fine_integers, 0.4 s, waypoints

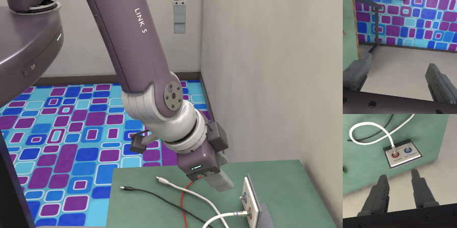R 521 -275 998, 48 25 -84, -8 97 24, 40. L 447 171 1119, 0 0 -100, 0 100 0, 94. Base. Camera 450 -711 1410, -3 83 -55, 100 2 -1
52085,-27523,99817,-212,26082,3447,3961,44687,17108,111892,0,-31394,-8,9400,0,0,0

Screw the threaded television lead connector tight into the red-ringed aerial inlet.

done
